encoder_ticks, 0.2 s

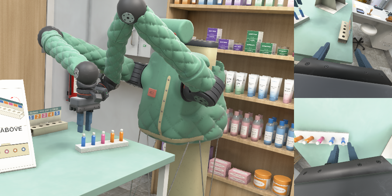R joints 111 13 -105 98 -71 78 -18, 704 145 87, 0 0 -100, 99 13 0, 28. L joints 130 -8 -113 133 67 -96 -31, 500 -156 100, 88 12 -46, 14 -99 -1, 80. Torso joints 463. Camera 1449 1197 467, -70 -69 -19, -71 70 8
3310,2198,852,3162,1235,2930,1847,28,3532,1956,766,3559,2806,955,1691,80,463

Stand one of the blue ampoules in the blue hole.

3301,2197,846,3164,1225,2922,1850,28,3532,1957,766,3559,2806,955,1691,80,463
